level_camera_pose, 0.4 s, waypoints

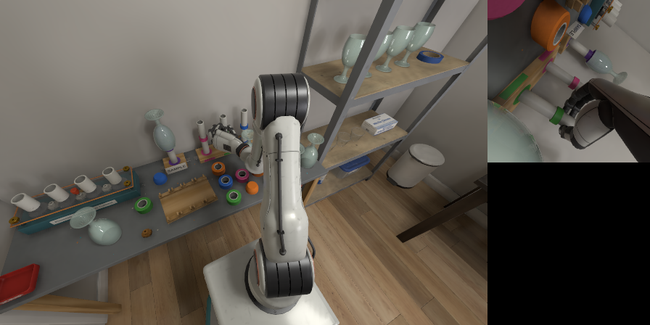R -99 609 740, -8 4 100, -100 -1 -8, 26, tips 21 42 176, 34 90 178, 8 90 178, -14 61 79, -31 59 72. Base. Camera 763, 0 76 65, 100 0 0
R475652435492504600400499492026t500500500i500500500m500500500r500500500l500500500 B500500500

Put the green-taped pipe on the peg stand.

R475652435492504600400499492033t500496500i499503500m501504500l501500500
